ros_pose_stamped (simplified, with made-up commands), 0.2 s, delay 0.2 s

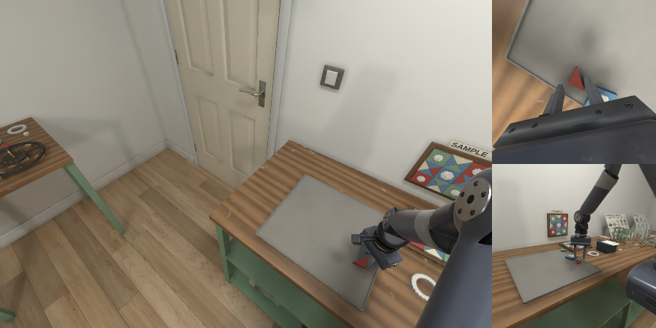R 483 96 46, -2 1 -100, 56 83 0, 40. Base. Camera 4 207 771, 55 46 -70, 65 -76 0
pose: {position: {x: 0.4834, y: 0.0957, z: 0.0461}, orientation: {x: -0.293, y: -0.956, z: -0.004, w: 0.010}}
gripper: {position: 0.0402}
base: {forward: 0.0000, left: 0.0000, turn_left: 0.000}

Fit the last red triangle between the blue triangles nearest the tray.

pose: {position: {x: 0.4831, y: 0.0967, z: 0.0272}, orientation: {x: -0.297, y: -0.955, z: -0.004, w: 0.010}}
